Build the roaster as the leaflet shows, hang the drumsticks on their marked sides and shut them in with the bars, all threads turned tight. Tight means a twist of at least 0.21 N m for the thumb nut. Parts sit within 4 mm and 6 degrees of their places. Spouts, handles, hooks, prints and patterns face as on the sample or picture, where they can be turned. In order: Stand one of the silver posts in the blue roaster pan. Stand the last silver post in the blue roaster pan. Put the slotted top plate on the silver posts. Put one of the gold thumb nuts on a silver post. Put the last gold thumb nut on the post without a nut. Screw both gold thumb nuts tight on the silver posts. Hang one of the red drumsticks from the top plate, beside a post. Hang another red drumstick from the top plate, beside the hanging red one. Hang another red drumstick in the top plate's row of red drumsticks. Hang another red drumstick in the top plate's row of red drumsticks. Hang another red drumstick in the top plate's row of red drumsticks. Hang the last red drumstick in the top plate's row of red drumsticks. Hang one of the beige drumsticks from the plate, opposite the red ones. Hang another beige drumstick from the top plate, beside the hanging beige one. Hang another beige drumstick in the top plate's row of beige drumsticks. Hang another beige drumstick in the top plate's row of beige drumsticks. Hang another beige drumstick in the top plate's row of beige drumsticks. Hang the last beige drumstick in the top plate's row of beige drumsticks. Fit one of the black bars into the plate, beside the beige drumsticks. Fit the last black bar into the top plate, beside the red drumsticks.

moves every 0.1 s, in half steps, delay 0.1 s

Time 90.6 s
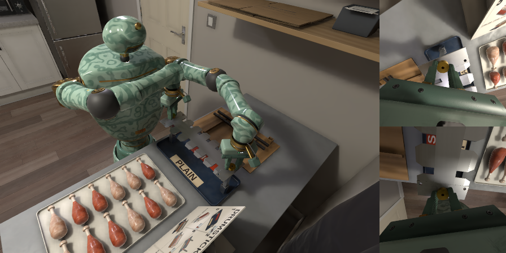C543 R488646420500600499434500425026e440590367 L548646353501600501401501514026e532596423

R500500500500614498500 L500502500500616500500
R500500500500616498500 L498502500498616498500
R500500502500616500500 L498502500498614498500
R500500500500616500500 L500502500500616500500
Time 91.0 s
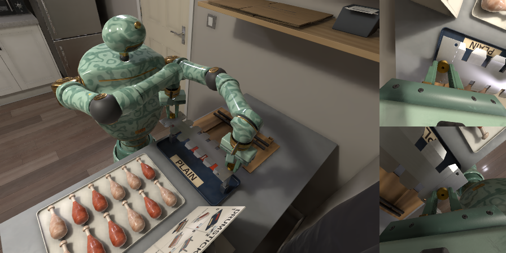C543 R488646420500600499401500510026e442595366 L548646354501600501454500589026e533595424

R500500500500614500500 L500502498500616500500
R500500500500616498500 L500502500500616500500
R500500500500616498500e506532497 L500502500500616500500
R500500500500612498500 L500502500500614500500
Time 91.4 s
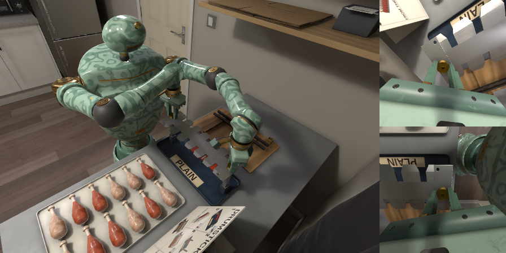C543 R488646420500600499434501575026e443600366 L548646353501600501526499596026e532595424

R500500500502576500500 L498502500500578500500
R500500500502534500500 L498502500500532500500
L498502500500506500500
hold
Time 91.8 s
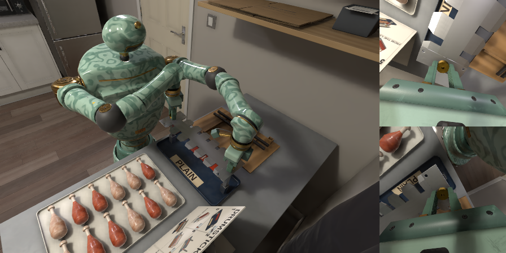C543 R488646420500600499464501593026e443603366 L548646353502600501558498582026e532594424

R500500502500498498510 L500502500500500500510
hold
R500500502500500500500
hold
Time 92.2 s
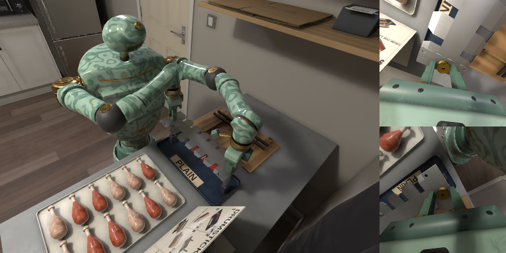C543 R488646420501600499463501593036e443603366 L548647353501600501558498582036e532595423

R498500500500496500500 L498496500500496500500
R498500500500462500500 L498496500500462500500
R498498500500418500500 L498498500500418500500
R500498502500392500500e496480501 L498498502500392500500
